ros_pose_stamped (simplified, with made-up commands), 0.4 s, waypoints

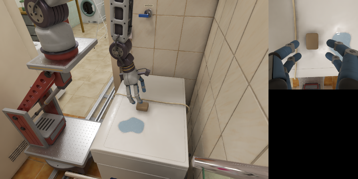R 580 -68 891, 29 -1 -96, -3 -100 0, 65, tips 18 -41 146, 18 40 146, -18 40 146, -18 -40 146. Camera 692 -636 1397, -18 76 -63, 98 21 -2
pose: {position: {x: 0.5799, y: -0.0676, z: 0.8911}, orientation: {x: 0.989, y: -0.013, z: 0.147, w: 0.002}}
gripper: {position: 0.0651}
thumb: {thumb_x: 0.0184, thumb_y: -0.0410, thumb_z: 0.1464}
index: {index_x: 0.0184, index_y: 0.0402, index_z: 0.1465}
middle: {middle_x: -0.0184, middle_y: 0.0402, middle_z: 0.1465}
ring: {ring_x: -0.0184, ring_y: -0.0402, ring_z: 0.1465}

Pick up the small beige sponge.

pose: {position: {x: 0.5957, y: -0.0647, z: 0.8343}, orientation: {x: 0.989, y: -0.013, z: 0.148, w: 0.003}}
gripper: {position: 0.0649}
thumb: {thumb_x: 0.0184, thumb_y: -0.0409, thumb_z: 0.1464}
index: {index_x: 0.0184, index_y: 0.0400, index_z: 0.1465}
middle: {middle_x: -0.0184, middle_y: 0.0400, middle_z: 0.1465}
ring: {ring_x: -0.0184, ring_y: -0.0401, ring_z: 0.1465}
